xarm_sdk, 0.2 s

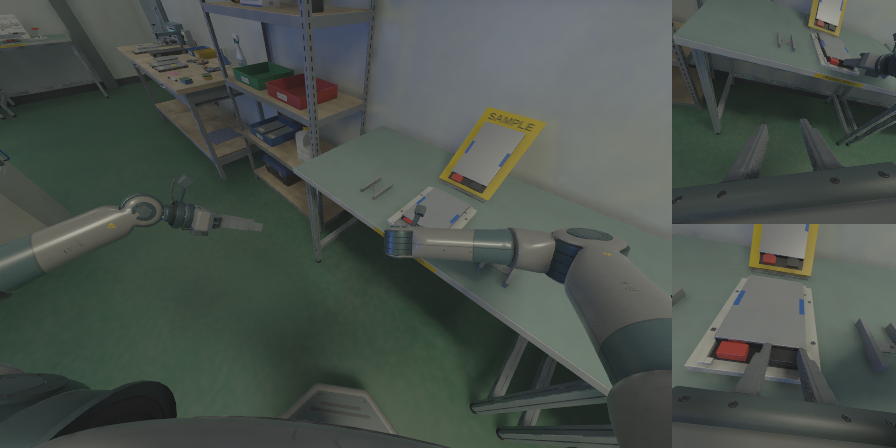R 656 -239 41, 64 -53 -56, -64 -77 0, 42. L 555 313 121, 45 -65 -61, -54 -75 39, 52. Base. Camera 132 12 624, 67 8 -74, 12 -99 0
right.set_servo_cartesian([656.0, -239.0, 40.9, -179.7, -56.0, -40.0])
right.set_gripper_position(279)
left.set_servo_cartesian([555.3, 312.9, 120.6, 147.2, -43.3, -11.8])
left.set_gripper_position(345)
base.move(0.0, 0.0, 0.0)

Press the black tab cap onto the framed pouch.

right.set_servo_cartesian([655.4, -238.2, 28.8, -180.0, -55.0, -39.8])
right.set_gripper_position(213)
left.set_servo_cartesian([555.5, 312.8, 120.3, 147.2, -43.2, -11.8])
